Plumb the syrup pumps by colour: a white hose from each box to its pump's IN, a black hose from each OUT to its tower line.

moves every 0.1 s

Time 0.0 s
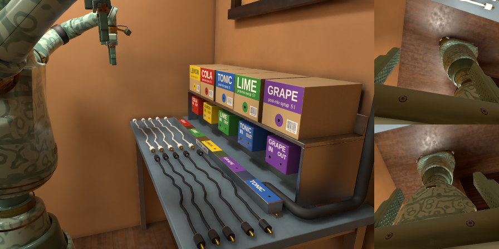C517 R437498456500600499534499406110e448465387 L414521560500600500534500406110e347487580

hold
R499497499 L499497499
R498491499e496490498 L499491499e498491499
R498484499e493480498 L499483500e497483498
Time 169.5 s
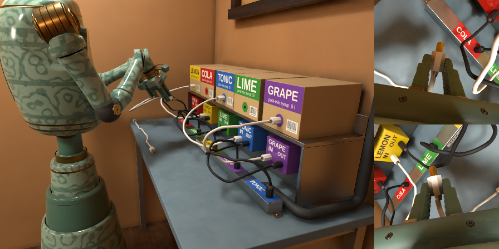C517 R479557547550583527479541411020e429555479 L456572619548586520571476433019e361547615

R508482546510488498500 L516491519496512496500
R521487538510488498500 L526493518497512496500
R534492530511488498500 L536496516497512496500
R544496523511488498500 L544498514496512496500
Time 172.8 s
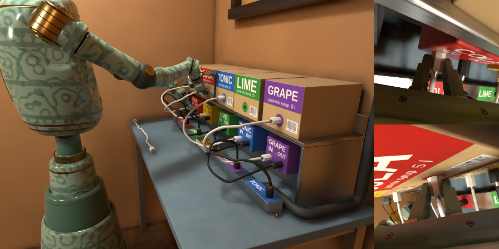C517 R521556584532561573522570432020e461527486 L506591633561577482528458414019e411534611

R498499499501501499500 L500499501500499499500
R497499499 L500499501
L500499501
hold
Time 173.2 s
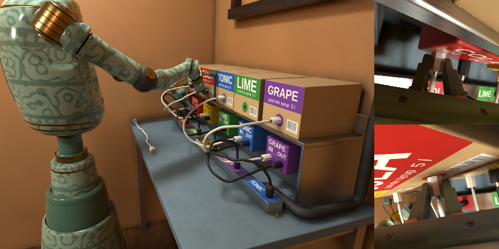C517 R521556584532560573522571433020e461529484 L506591633561577482528457414019e408536612

hold
R498499499500501500511 L501499501500499500511
hold
hold
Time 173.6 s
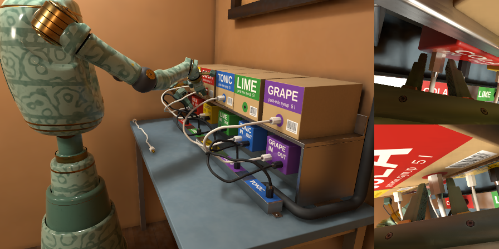C517 R520556584533560573521571432031e460530484 L506591634561577482528457414030e408535612

R500500499
R500499499 L499499499
R499497497 L493498498
R498494493 L485496497
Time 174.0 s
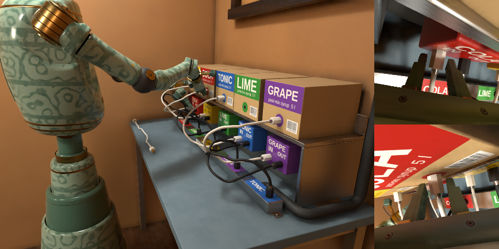C517 R520555583533560573521571432031e460530484 L504590633561577482529458414030e407536612

R496490489500501500500 L476490497501499500500
R494488486499502501500 L471484497501498500500
R491490486497504501500 L473476498501495501500
R489494487495507502500 L477468502501493502500
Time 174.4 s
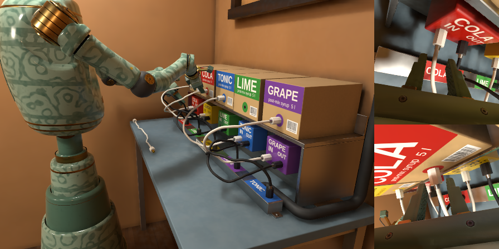C517 R517551577536563569517569429031e460533479 L493582632561578487534459415030e392542616

R488495489495509502500 L480463505501491503500
R489496490495509502500 L483464506501491503500e486496511
R491497492496507502500 L488472504501493502500
R494498495497505501500 L493481503501495502500
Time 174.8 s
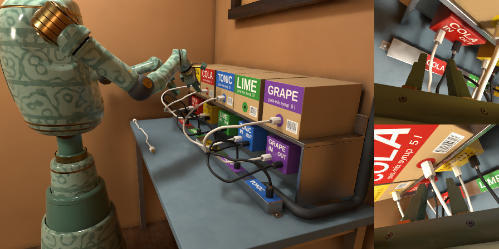C517 R513550573541568561506565424031e458536479 L486569635560580496545462419030e385541621

L496490502
R499500499499501500500 L499496500
hold
hold
hold
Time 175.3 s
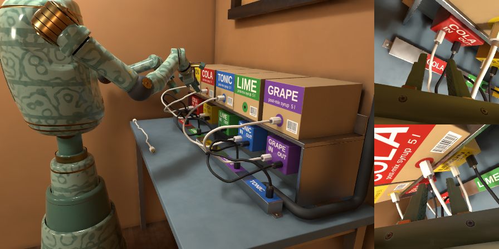C517 R512550573542569559505563423031e458536479 L486567635559581496546463419030e385540622

Le505509488
Le511517476
L500500499e515519471
Le517516470
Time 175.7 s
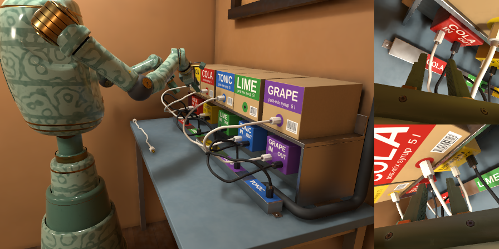C517 R512550573542569559505563423031e458536479 L486567635559580496546463419030e389545614

Le518514469
Le517510472
hold
hold
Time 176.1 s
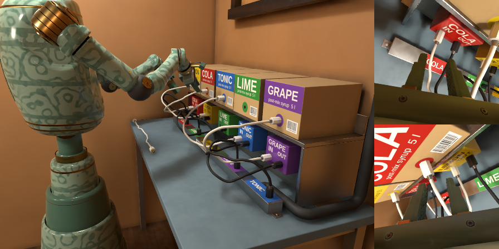C517 R512550573542569559505563423031e457536479 L486567635559581496546463419030e395549603

hold
hold
Re507495495
R500499500e512491491
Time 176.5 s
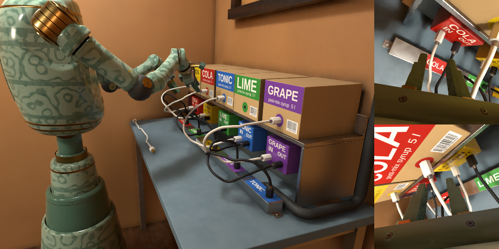C517 R512550573542569559505564423031e459535478 L486567635559581497546463419030e395549603

Re513490491
R495500498499501501500 L496500499500498500500
R489500495498504502500 L490499498501495501500
R479501492495508502500 L481499495502491502500
